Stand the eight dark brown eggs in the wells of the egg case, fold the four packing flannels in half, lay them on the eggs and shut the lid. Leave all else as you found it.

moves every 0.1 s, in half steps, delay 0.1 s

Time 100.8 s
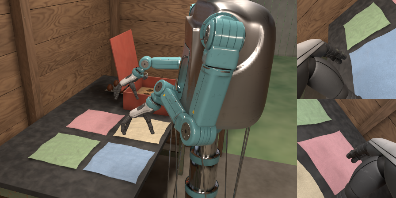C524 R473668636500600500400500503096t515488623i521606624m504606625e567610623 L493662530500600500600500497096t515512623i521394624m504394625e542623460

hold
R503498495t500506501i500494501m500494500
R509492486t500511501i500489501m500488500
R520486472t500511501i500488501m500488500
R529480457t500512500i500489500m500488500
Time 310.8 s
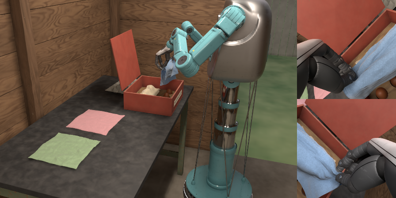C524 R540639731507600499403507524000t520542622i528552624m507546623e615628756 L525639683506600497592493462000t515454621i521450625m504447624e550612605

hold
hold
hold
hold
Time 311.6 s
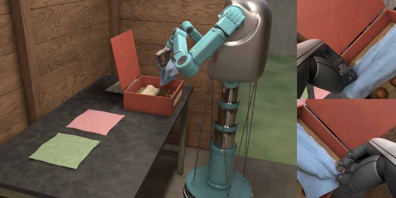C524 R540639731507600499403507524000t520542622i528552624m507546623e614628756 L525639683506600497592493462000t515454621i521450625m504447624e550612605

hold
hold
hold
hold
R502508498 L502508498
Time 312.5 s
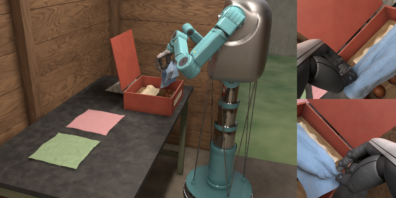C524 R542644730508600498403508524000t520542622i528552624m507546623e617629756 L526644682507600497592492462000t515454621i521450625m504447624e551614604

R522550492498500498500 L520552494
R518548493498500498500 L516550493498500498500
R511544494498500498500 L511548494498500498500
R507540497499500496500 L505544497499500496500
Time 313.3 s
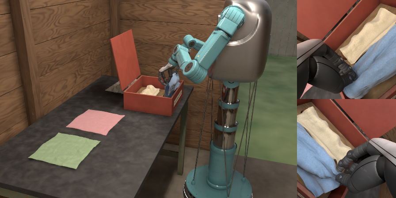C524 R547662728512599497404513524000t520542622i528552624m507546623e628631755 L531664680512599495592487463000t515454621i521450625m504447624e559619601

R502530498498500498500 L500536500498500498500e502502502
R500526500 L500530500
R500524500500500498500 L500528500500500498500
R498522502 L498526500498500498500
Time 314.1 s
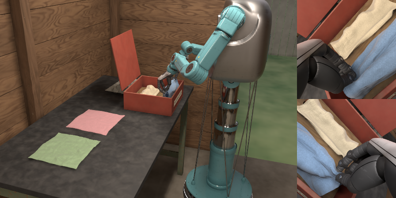C524 R546672729516599496404516523000t520542622i528552624m507546623e628632754 L530676681515599493592483464000t515454621i521450625m504447624e561621602

R472512508499500496500 L478510508499500496500
R473514511 L478512508
R473514511498500498500 L478514508498500498500
R474516509499500496500 L478514508499500496500
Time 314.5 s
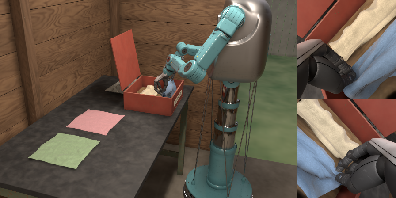C524 R540675731519598495405519523000t520542622i528552624m507546623e623631754 L525679682518598493591480464000t515454621i521450625m504447624e559620606

R474518507 L478514508
R476520507498500498500 L478516506498500498500
R478520508498500498500e473488513 L480518506498500498500
R480522506e471484521 L480518506
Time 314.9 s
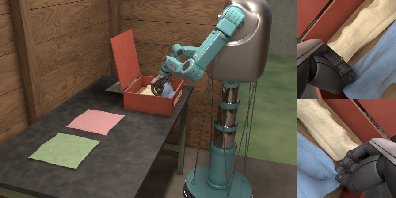C524 R535679732522597494405522523000t520542622i528552624m507546623e617630753 L521682684521597492591478464000t515454621i521450625m504447624e557620609

R480524508500500498500e475488511 L482518507500500498500
R482524507 L485516505
R485522505 L487516503
R487522503 L487516503
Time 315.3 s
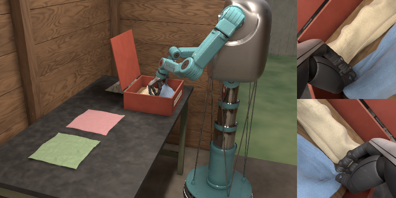C524 R531684733523597494406524523000t520542622i528552624m507546623e612627755 L517686685522597491590476464000t515454621i521450625m504447624e556619613

R487522503500500500500 L489516504500500500500
R489520504 L491516502
R489518502 L491514502
R493514503 L493510503
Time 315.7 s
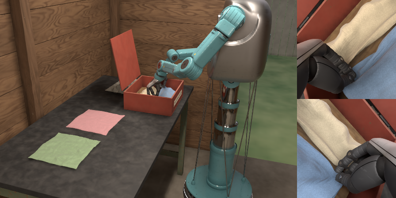C524 R528689734523597494406524523000t520542622i528552624m507546623e610627753 L515690685522597491590476464000t515454621i521450625m504447624e556620616

R495510503 L495506503
hold
hold
hold
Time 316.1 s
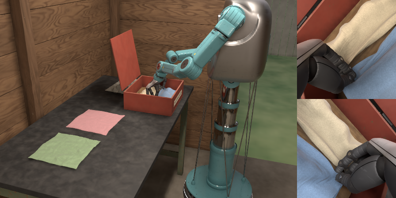C524 R527691735523597494406524523000t520542622i528552624m507546623e608626753 L514691686522597491590476464000t515454621i521450625m504447624e556620617

hold
L500500498
L501500496
hold
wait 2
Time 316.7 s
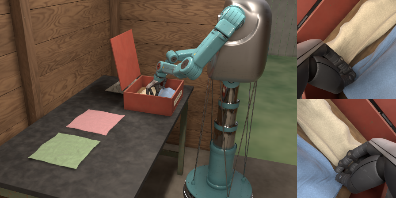C524 R527691735523597494406524523000t520542622i528552624m507546623e608626753 L514691685522597491590476464000t515454621i521450625m504447624e556620616

Rt499522490i492488495m498494497 Lt503481491i498519490m501507496
Rt497507497i493498498m498505500 Lt502497498i499501498m501498499
Rt496488502i495510501m498519503 Lt500516503i500487500m500487501
Rt496481502i497516501m499524503 Lt500523504i501483501m500486501
Rt496478503i498516501m499523502 Lt500525504i500484500m500484501
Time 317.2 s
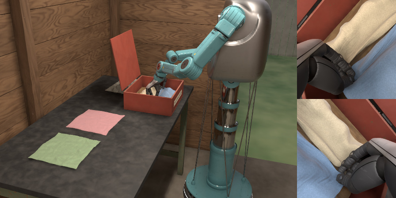C524 R527691735523597494406524523003t518539622i523558624m505555624e608626753 L514691685522597491590476464003t515460622i521444625m504440625e556620616

Rt498488501i499510500m499511500 Lt500513501i500489500m500492500
Ri499503500m500504500 Lt500504500m500497500
Li500498500
Rt500501500m500499500
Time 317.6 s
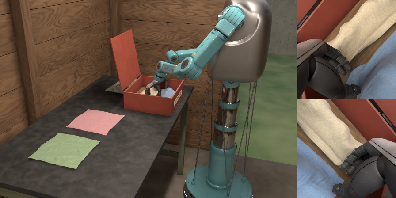C524 R527691735523597494406524523033t515523624i521571625m504571625e608626753 L514691685522597491590476464033t515477624i521429625m504429625e556620616

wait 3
L498500500
R498500500 L496498501
R494498501 L495496503
R491494502 L493496503
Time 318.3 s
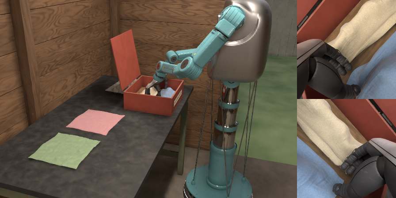C524 R527691735523597494406524523032t515524624i521570625m504570625e608626753 L513691686522597491590476464033t515477625i521429625m504429625e556619616

R491494502 L491496502
R493494503 L491494502
R493494503 L493494503
R493496503 L494496501
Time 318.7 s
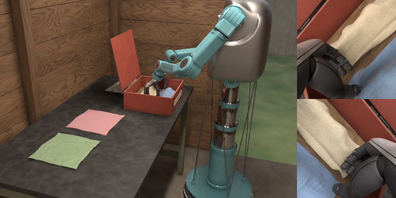C524 R525689735523597494406524523032t515524624i521570625m504570625e607626752 L512689686522597491590476464033t515477625i521429625m504429625e555619617

R496498501 L496498501
hold
hold
hold
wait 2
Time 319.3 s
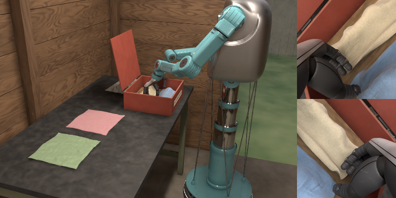C524 R524689735523597494406524523032t515524624i521570625m504570625e606625752 L511689686522597491590476464033t515477625i521429625m504429625e555619618

R498500498
hold
hold
hold
R502490500t500494500i500506500m500506500 L500490500t500505500i500495500m500495500
